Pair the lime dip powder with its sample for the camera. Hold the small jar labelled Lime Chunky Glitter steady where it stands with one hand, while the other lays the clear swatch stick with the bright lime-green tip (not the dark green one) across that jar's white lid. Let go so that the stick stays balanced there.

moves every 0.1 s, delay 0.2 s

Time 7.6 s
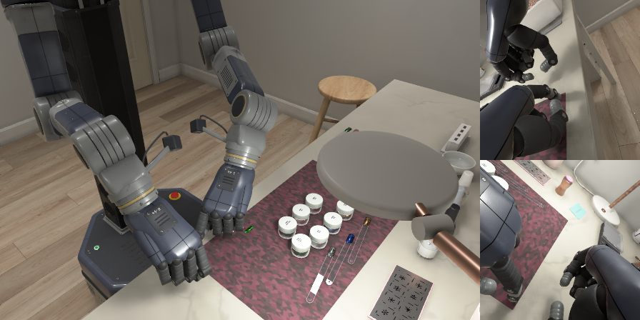C536 R474625346502600499579498439010t518529606i518565607m506543574r490540566l479539560e405595419 L487632372497600493539508592000t533422594i529389621m505460564r490463559l478463554e484579474

hold
hold
Li500502501
L500503502
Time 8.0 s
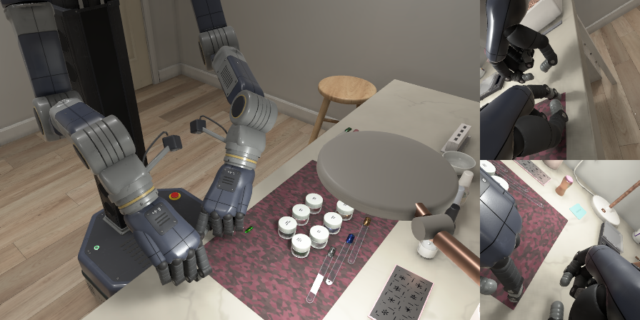C536 R474625346502600499579498439010t518529606i518565607m506543574r490540566l479539560e405595419 L487632372497600492539508592000t533422594i529390621m505460564r490463559l478463554e484579474

L500504502i500503501
hold
L499504502
Li499503501
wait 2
L502504505
L507504510
L511504514
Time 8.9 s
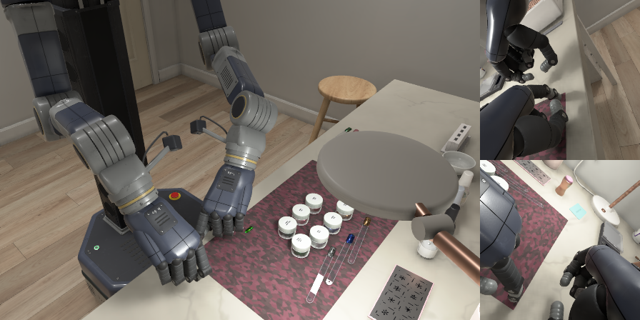C536 R474625346502600499579498439010t518529606i518565607m506543574r490540566l479539560e405595419 L487632372497600492539509592000t533422594i529390621m505460564r490463559l478463554e484579474

L513504516i499506502
L512504516
L511504515i499508503
L508505512
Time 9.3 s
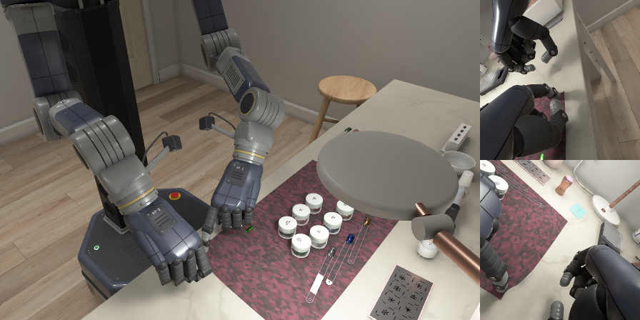C536 R474625346502600499579498439010t518529606i518565607m506543574r490540566l479539560e405595419 L492632377497600492538509592000t533422594i529387620m505460564r490463559l478463554e485581478

Li498509504
hold
L500504503i498510504
Li498511504
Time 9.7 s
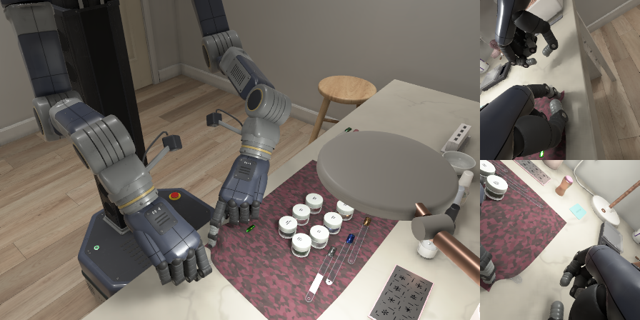C536 R474625347502600499579498439010t518529606i518565607m506543574r490540566l479539560e405595419 L494632380497600491539509592000t533422594i529387620m505460564r490463559l478463554e485583480

L502505505
L505505508i498511503
L507505512
L509505514i499511503
L509505513
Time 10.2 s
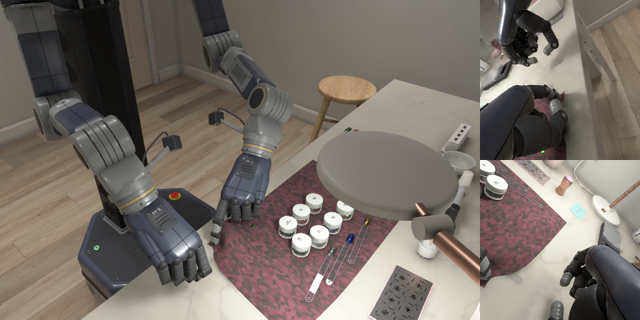C536 R474625346502600499579498439010t518529606i518565607m506543574r490540566l479539560e405595419 L495632381497600491539509592000t533422594i528390621m505460564r490463559l478463554e485583481

L508505511
L505505509i499509503
hold
hold
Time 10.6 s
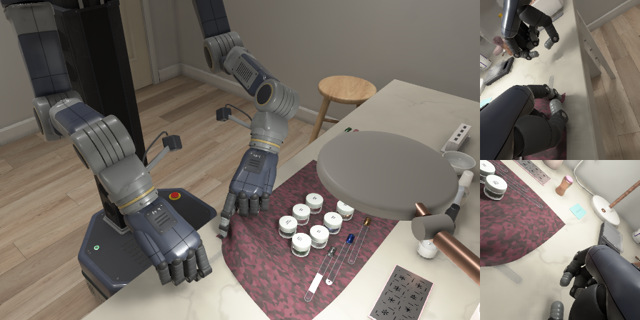C536 R474625346502600499579498439010t518529606i518565607m506543574r490540566l479539560e405595419 L499632385497600491538509592000t533422594i529391621m505460564r490463559l478463554e486585484

hold
R507502508500501500500 Li499508503
R514504516500503500500
R519505522500504500500
R519506522500504500500
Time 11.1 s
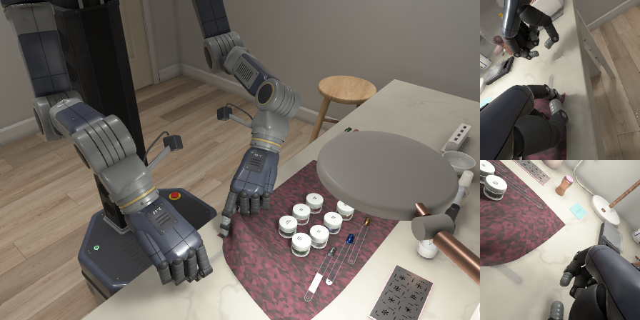C536 R475626348502600499579498438010t518529606i518565607m506543574r490540566l479539560e405595420 L499632385497600491538509592000t533422594i529391621m505460564r490463559l478463554e486585485

R515510518500503500500 L500506503
R510513511
R504514506500501500500
R501512502
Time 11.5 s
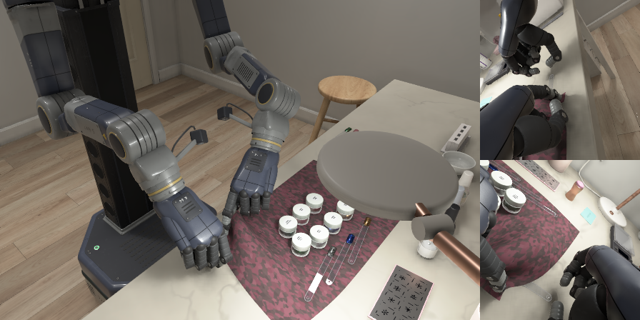C536 R483629356502600499575498434010t518529606i518565607m506543574r490540566l479539560e405596423 L499632386497600491538509592000t533422594i529390622m505460564r490463559l478463554e486585485

R500507501
hold
Li498508502
hold
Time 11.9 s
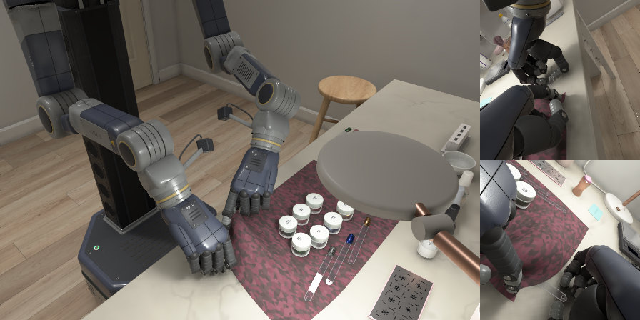C536 R484634358501600499574498433010t518529606i518565607m506543574r490540566l479539560e405596424 L499632386497600491539510592000t533422594i529390622m505460564r490463559l478463554e486585485

hold
L500505503
R500500500
R500501500
Li499508503
hold
Rt500500501
hold
Ri499501501
Rt500504501i500497501
Rt500505500i500495500
hold
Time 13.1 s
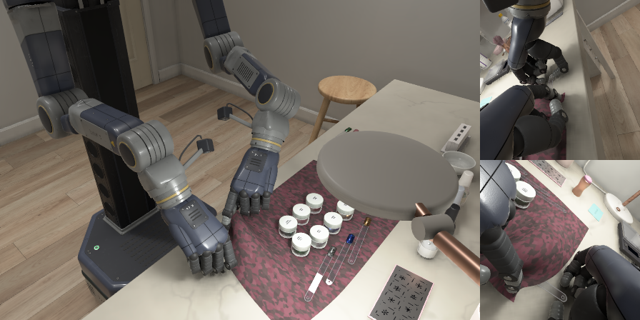C536 R484634357502600499574498433010t518529606i518565607m506543574r490540566l479539560e405596424 L499632386497600491539509592000t533422594i529390621m505460564r490463559l478463554e486585485

Ri501495500
Ri501495500
R500501501t500501500
R500502501t500502500i500495500
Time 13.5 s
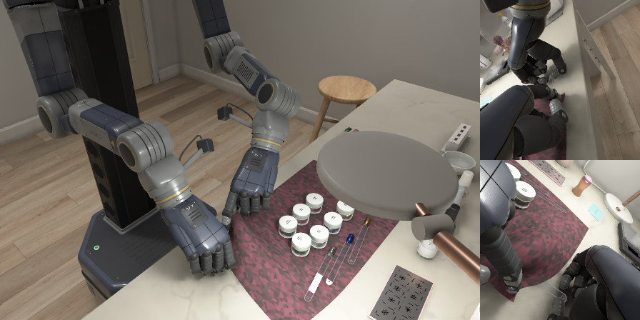C536 R484634357502600499574498433003t518533606i518560608m506543574r490540566l479539560e405596424 L499632386497600491539509592000t533422594i529390621m505460564r490463559l478463554e486585485

Rt500503500i500496500 Li499509503
Rt500499500i499500500
R499502501t500502499i500498499m500500499r500500499l500500499
Rt501503498i501497498m500500497r500500497l500500497
R499501501l501500497
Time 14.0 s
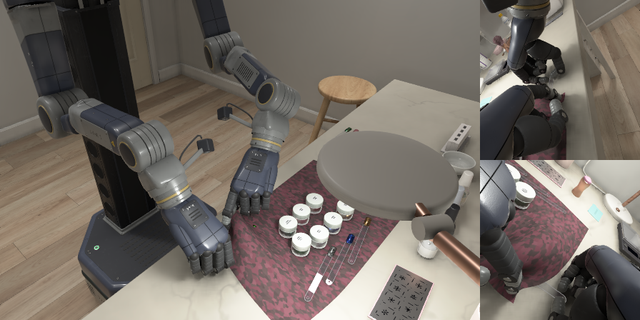C536 R484634357502600499574498433001t517534606i519556608m506543574r490540566l479539560e405596424 L499632386497600491539509592000t533422594i529390621m505460564r490463559l478463554e486585485

Ri501496498m500500497r500500497
Rt500504499m500500497r500500497l501501498
Ri500496499m500500497l500500498
R499501500m500500497r500500497l500500498
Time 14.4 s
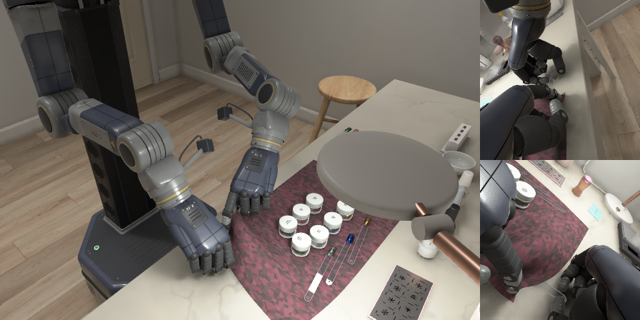C536 R484634357502600499574498433000t518535606i519556607m506543571r490540563l479539557e405596424 L499632386497600491539509592000t533422594i529390621m505460564r490463559l478463554e486585485

R495501496m500500497r500501497l500500498
R491501492
R488501489m500501498l500501498
R487501488
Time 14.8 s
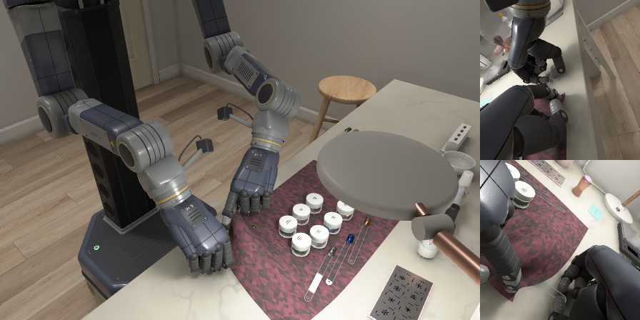C536 R484634357502600499575498433000t518534606i519556608m506543567r490540560l479540554e405596424 L499632386497600491538509592000t533422594i529390621m505460564r490463559l478463554e486585485

R487501487t500504498m500501499r500501499l500501499
R488501488
R488501488
R488501488
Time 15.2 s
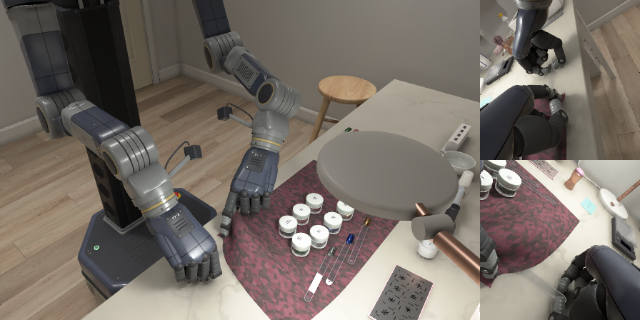C536 R479634352502600499575498433001t518534606i519556608m506544565r490541558l478541552e404596423 L499632386497600491538509592000t533422594i529390621m505460564r490463559l478463554e486585485

R487501487
R487501487
R487501488
R488501488
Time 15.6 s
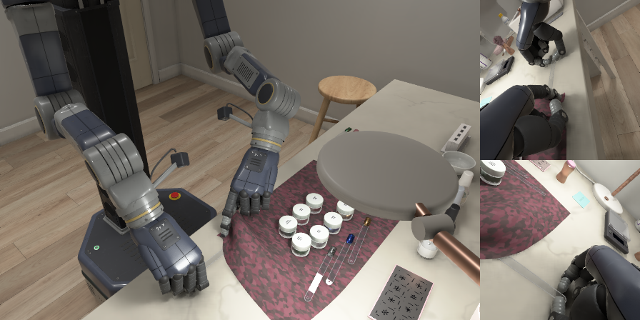C536 R474634346502600499575498433001t518534606i519556608m506545565r490541558l478541552e404596422 L499632386497600491538509592000t533422594i529390621m505460564r490463559l478463554e486585485

R488501488
R488500488
R489497490
R492493492 L499505502
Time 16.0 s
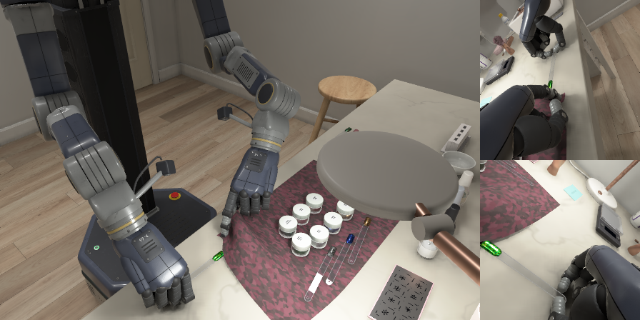C536 R469634341502600499575498433001t517534606i519556608m506545565r490541558l478541552e404595420 L499632386497600491538509592000t533422594i529390621m505460564r490463559l478463554e486585485

R496489493 L495505498i499508502
R497487493 L491506493
R500484492 L488506490
R504482489 L487506489i500504501
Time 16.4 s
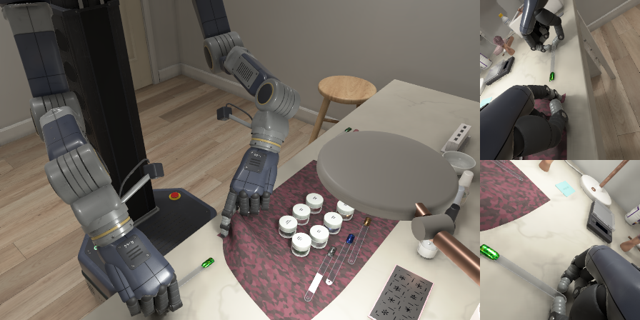C536 R466632337502600499575498433001t517534606i519556608m506545565r490541558l478541552e404594417 L498632385496600491538510592000t533422594i528393622m505460564r490463559l478463554e486585484

R509483487 L487506489i500503501
R513484486 L487506489
R514487488 L486506489i500502501
R512491491 L486506489i501502501
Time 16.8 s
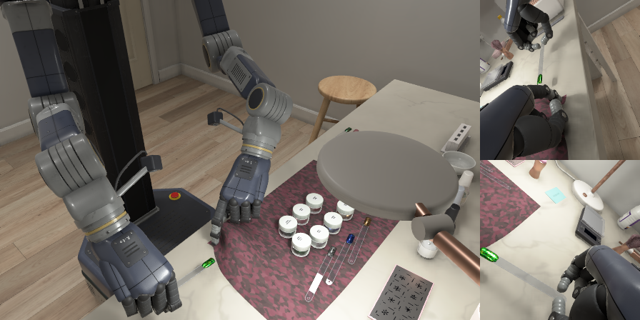C536 R467625332502600499574498433001t517534606i519556608m506545565r490541558l478541552e407592412 L494632379496600491538510592000t533422594i528394622m505460564r490463559l478463554e485583480

R507495495 L487506491i501502501
L490504493i500502501
L494498497
L498490501
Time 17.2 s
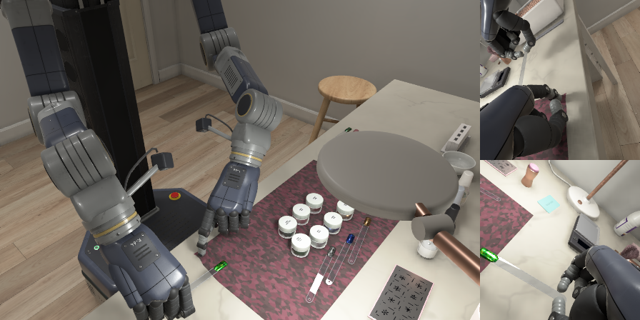C536 R472621327501600499575499433001t517534606i519556608m506545565r490541558l478541552e410589407 L489632373496600491538509592000t533422594i529391621m505460564r490463559l478463554e484580475

L502483505
L506477507i500499500
L509478508i500497499
L509482507
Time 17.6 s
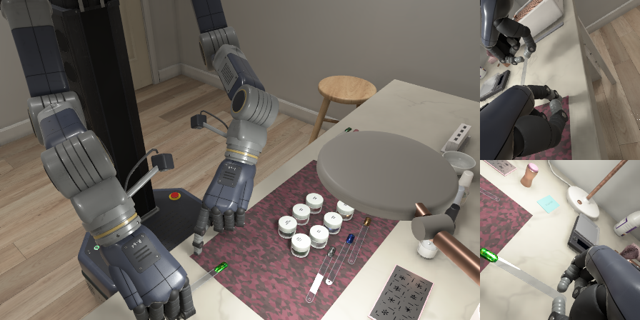C536 R472621327502600499574498433001t517534606i519556608m506545565r490541558l478541552e410589407 L488628373497600493539507592000t533422594i529393622m505460564r490463559l478463554e484579475

L505490505
hold
hold
L500499501
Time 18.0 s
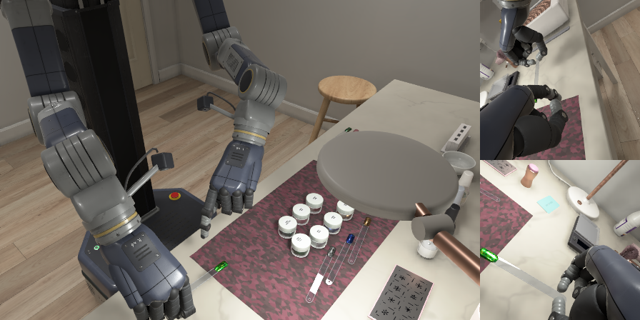C536 R472621327502600499574498433001t517534606i519556608m506545565r490541558l478541552e410589407 L491621375498600493539507592000t533422594i529390621m505460564r490463559l478463554e486580476

Lt500507508i498500500m500500501
Lt497526523i494501502m500499503r500499501l500500501
Lt491562532i491503503m501499505r500499503l501500501
Lt486570523i492505503m501497508r500498506l501499503
Lt486562506i493504501m501498507l501500502
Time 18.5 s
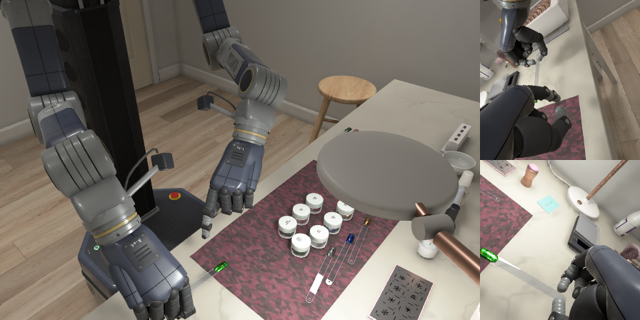C536 R472621327502600499574498433001t517534606i519556608m506545565r490541558l478541552e410589407 L491621375498600493539507592000t532437610i525390622m505459566r490462559l478463555e486579476

Lt490536496i495501500m500498505l500499504
Lt495519496l500499503
Lt498508498r500499501
Lr500499501
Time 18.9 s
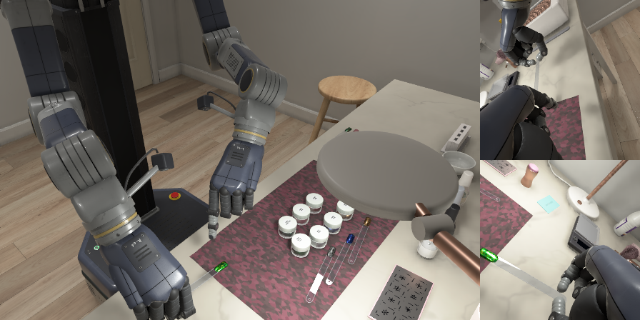C536 R472621327502600499574498433001t517534606i519556608m506545565r490541558l478541552e410589407 L491621375498600493539507592066t516507624i516395624m506457574r490460565l478462558e486579476

R501499501 L501499501500499500500t500495501i500504501
R504499502499498499500 L504498501500495501500t500488501i500512502
R509498502498497497500 L508496500499490502500t500488501
R512498503498496496500 L511495499499486502500t500487500i500514500
R513498503498495496500 L513494499499483502500t500488500i500511500
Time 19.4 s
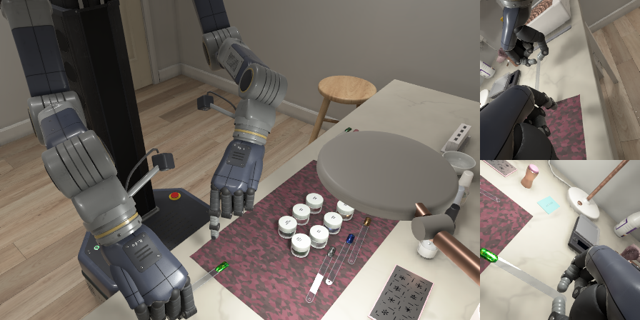C536 R473621327502600499575497434001t517534606i519556608m506545565r490541558l478541552e410589407 L492621375497600493536507593063t515507624i515400625m506456574r490460566l479461560e486580476

R514498503497495496500 L514493499499482502500t500487500i500511500
R516498503497494495500 L514493499499482503500t500497500i500501500
R517499503498494494500 L514493499499482503500t500488499i501512499m500500499r500500499l500500499
R517498503497494494500 L513493499499483502500t500499500i500503500m500500501r500500501l501500500
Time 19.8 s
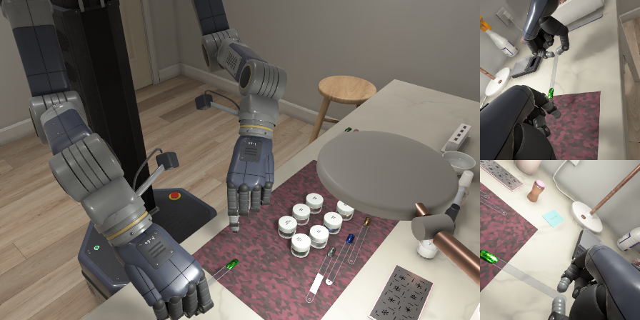C536 R479620328508600496579491440001t517534606i519556608m506545565r490541558l478541552e411588407 L497618374496600491512509599040t516491624i515415626m506456574r490460566l479461560e485581478

R518498503497494494500 L513493498499483502500t500497500i500505500r500500501
R518498503497493494500 L514493498499482502500t500493499i500509499m500500499r499500500
R517498502497493494500 L514493498499482502500t501476495i502525494m500500497r500500497l500500498
R517498503497494494500 L513494499499482503500t500496500i500504500m500500499r500500499l500500499
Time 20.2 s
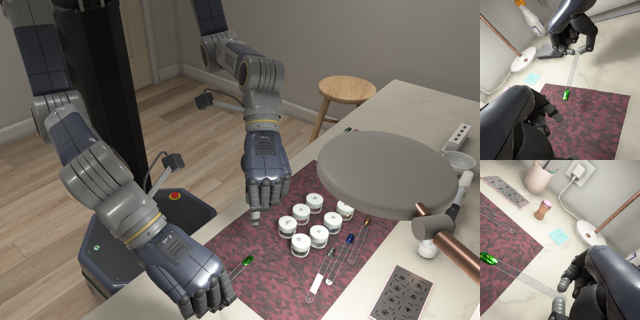C536 R487620329517598493583482448001t517534606i519556608m506545565r490541558l478541552e412588406 L503616373494599488485511598031t516485624i515422625m506457575r490460566l479461560e484582479

R516498503498495495500 L513495498499482503500t499507501i499490501m500500501r500500501l500500501
R515498503498495495500i501496497r500501500 L513497497499482502500m500500502l500500501
R514498502497495495500 L512501496498482501500
R513499503498495495500 L511504495498482501500
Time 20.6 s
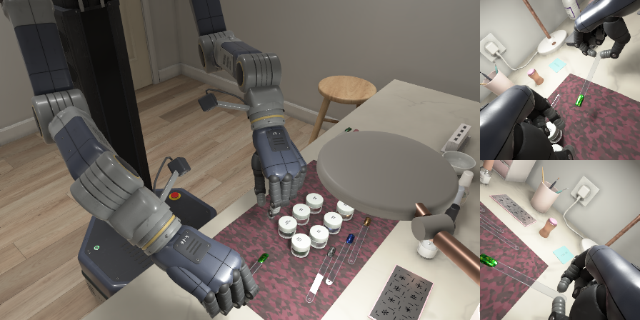C536 R495620330526596492586473457001t517534606i519556608m506545565r490541558l478541552e413587405 L510613372493599485458511590018t515476624i516431625m506457573r490460565l479461559e483582477

R513499503498495496500 L511504494497482502500
R512499502498496496500 L510504494497483502500
R511498502498496496500 L510505495497483501500
R510498503498496497500 L510504495497483501500
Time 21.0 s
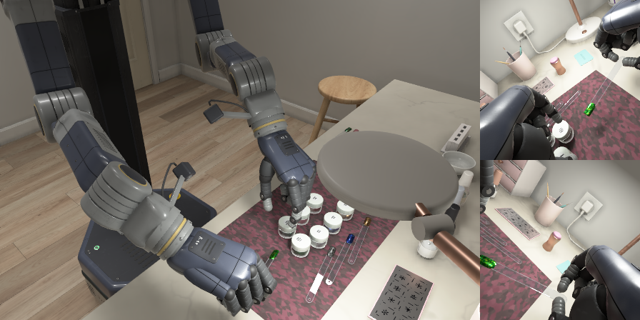C536 R501620330533594491587466464001t517534607i519556607m506545565r490542558l478541552e415585404 L515615369495598481435512575029t515483624i515423625m506457574r490460566l479461560e481580474

R510498502498497497500 L510503496498484502500
R509498502499497497500 L509503496498485501500
R508498502499497497500 L507503496498487501500
R507499502499497498500 L506503497498489501500
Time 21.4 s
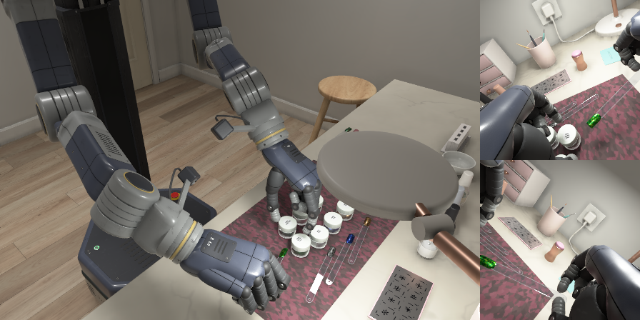C536 R506619330538592491587461470001t517534607i519556607m506545565r490542558l478541552e417584402 L520617366498597476418512556029t515483624i515423625m506457574r490460566l479461560e480577470

R506499502499498498500 L506502498498490501500
R505498502499498498500 L505501499499492500500
hold
L500499501500499500500
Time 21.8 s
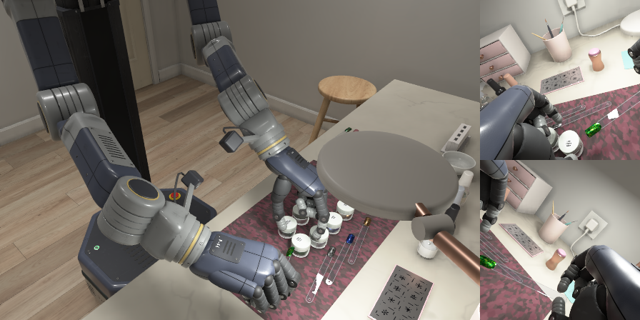C536 R510619331542590491587457474001t517534607i519556607m506545565r490542558l478541552e419582401 L523619364501596473409512540029t515483624i515423625m506457574r490460566l479461560e480572466

hold
hold
L501506502
L501513502
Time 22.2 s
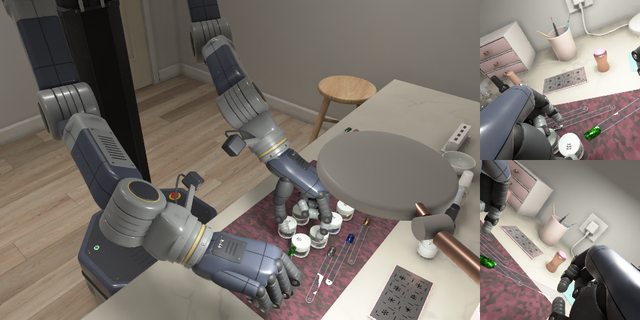C536 R511619331543590491587456476001t517534607i519556607m506545565r490542558l478541552e420582401 L524619363502596473408512537029t515483624i515423625m506457574r490460566l479461560e480571465

L501515502
R500499502 L500513502
L500511502
L500508502
